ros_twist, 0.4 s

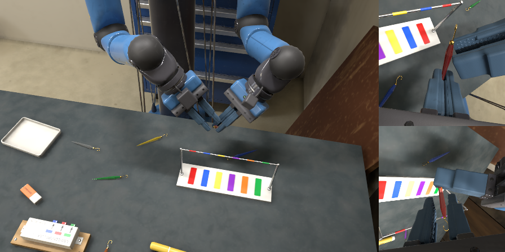R 462 26 961, 32 60 -74, -29 80 52, 20. L 448 55 922, 6 -63 -77, -77 -53 37, 4. Base. Camera 971 -100 1575, -63 9 -77, 15 99 0

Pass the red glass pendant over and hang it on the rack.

right_twist: {linear: {x: -0.040, y: -0.117, z: 0.067}, angular: {x: -0.11, y: 0.05, z: 0.00}}
right_gripper: {position: 0.060}
left_twist: {linear: {x: 0.008, y: -0.015, z: -0.009}, angular: {x: -0.04, y: -0.15, z: 0.09}}
left_gripper: {position: 0.006}
cmd_vel: {linear: {x: 0.000, y: 0.000}, angular: {z: 0.000}}
